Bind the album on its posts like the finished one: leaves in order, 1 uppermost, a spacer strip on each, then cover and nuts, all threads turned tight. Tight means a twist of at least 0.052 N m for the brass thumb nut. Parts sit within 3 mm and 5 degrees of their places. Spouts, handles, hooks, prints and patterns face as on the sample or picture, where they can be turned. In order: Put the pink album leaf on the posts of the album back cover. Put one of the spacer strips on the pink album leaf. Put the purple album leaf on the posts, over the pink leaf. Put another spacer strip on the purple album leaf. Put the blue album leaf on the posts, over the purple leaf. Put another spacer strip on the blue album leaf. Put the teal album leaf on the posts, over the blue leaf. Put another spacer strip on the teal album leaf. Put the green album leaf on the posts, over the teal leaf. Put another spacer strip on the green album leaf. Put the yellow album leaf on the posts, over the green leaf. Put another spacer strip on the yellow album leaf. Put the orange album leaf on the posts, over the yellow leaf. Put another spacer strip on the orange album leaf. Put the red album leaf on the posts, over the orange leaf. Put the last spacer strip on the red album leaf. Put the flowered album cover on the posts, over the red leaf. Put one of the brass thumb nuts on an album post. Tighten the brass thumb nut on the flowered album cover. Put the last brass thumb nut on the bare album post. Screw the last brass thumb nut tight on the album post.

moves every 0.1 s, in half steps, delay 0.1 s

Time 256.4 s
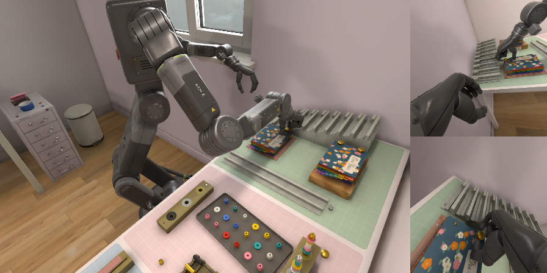C537 R579651449506600500571496570014t517526606i517567607m506543569r490542560l478540554e506596376 L546632514505593463407518532031t515476624i521430625m504431625r488430622l472428609e454591580

R502496499505420505500r500498504l501499504
R502494500503416503500m500500503l501500504
R501496502504412501500r500500502
R501496504502404500500r500500502
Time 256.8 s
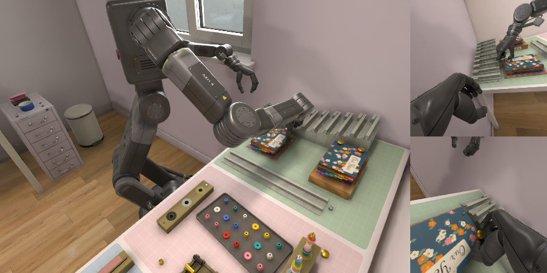C537 R580651449501600504522496597014t517526606i517567607m506543574r490540564l479539558e516587376 L546632514505593463407518532031t515476624i521430625m504431625r488430622l472428609e454591580

R499496504500392500500l500500501
R499496504500384498500t501505500i501496500
R497496503502386500500
R495496503500412500500i501496500
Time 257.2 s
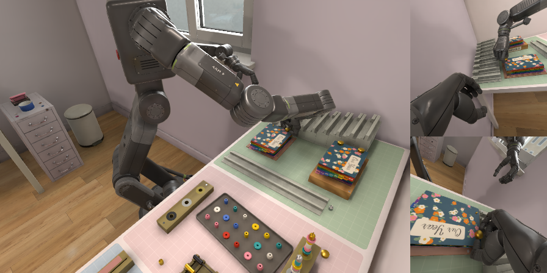C537 R580651450498600505451494587011t517528606i518565607m506543574r490540566l479539560e528584393 L546632514505593463407518532031t515476624i521430625m504431625r488430622l472428609e454591580

R496494501498450500500t500502500i500496500
R497496497498482500500t500499500i500499500
R497498497t500501499i500498499m500500498r500501498l500500498
Rt500504497i501496497m500500497r500500497
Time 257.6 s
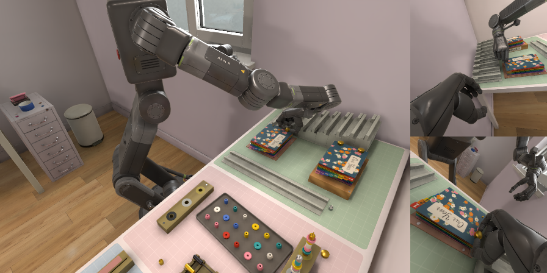C537 R579650450496600504426494567008t518529607i518563608m506543574r490540566l479539560e535579408 L546632514505593463407518532031t515476624i521430625m504431625r488430622l472428609e454591580

Rm500500497l501500497
Rt501506498i501494498m500500497r500500497
R500498500500512500500m500500497r500500497l501501497
R500498500500550500500m500500497r500500497
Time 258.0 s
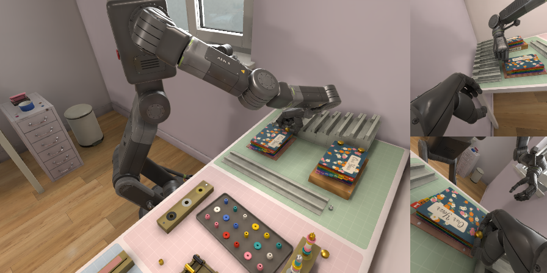C537 R579650450496600504427494568006t518531606i518562607m507543570r490540562l479539556e535579408 L546632514505593463407518532031t515476624i521430625m504431625r488430622l472428609e454591580

R499500498498588500500t500505498m500500497r500500497l500500498
R497500495500612500500m500500497r500500497l500500498e426538368
R497498495500618498500
R497498495502612499500m500500497r499501498l500501498
